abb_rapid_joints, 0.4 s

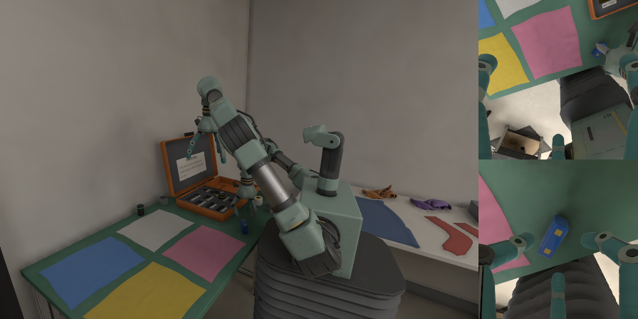R joints 113 39 -97 133 -103 101 33, 343 -146 91, 0 0 -100, -88 -47 0, 62, tips 0 -39 147, 33 19 147, -34 19 147. L joints 142 0 -109 50 -95 142 -95, 453 0 396, 0 0 -100, 0 -100 0, 142, tips 0 82 147, 71 -41 147, -71 -41 147. Torso joints 262. Base. Camera 92 736 622, 30 -91 -28, -95 -32 4
T_ROB_R: MoveAbsJ [112.9,38.8,-97.0,133.2,-103.3,101.0,33.2], vmax, fine, tool0;
T_ROB_R: g_MoveTo 61.8;
T_ROB_R: Set_thumb [0.0,-39.1,146.9];
T_ROB_R: Set_index [33.4,19.2,147.0];
T_ROB_R: Set_middle [-33.9,19.5,147.3];
T_ROB_L: MoveAbsJ [141.6,-0.4,-108.7,50.2,-94.7,142.5,-94.7], vmax, fine, tool0;
T_ROB_L: g_MoveTo 142.1;
T_ROB_L: Set_thumb [0.0,82.0,146.6];
T_ROB_L: Set_index [71.1,-41.0,146.5];
T_ROB_L: Set_middle [-71.1,-41.0,146.5];
Set_torso [261.7];
Set_base [0.0,0.0,0.0];

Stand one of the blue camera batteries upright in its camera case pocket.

T_ROB_R: MoveAbsJ [107.4,37.7,-99.7,136.0,-109.5,97.5,37.6], vmax, fine, tool0;
T_ROB_R: g_MoveTo 62.0;
T_ROB_R: Set_thumb [0.0,-39.2,146.8];
T_ROB_R: Set_index [33.5,19.2,147.0];
T_ROB_R: Set_middle [-34.1,19.4,147.2];
T_ROB_L: MoveAbsJ [141.6,-0.3,-108.6,50.3,-94.7,142.5,-94.6], vmax, fine, tool0;
Set_base [0.2,0.1,0.0];
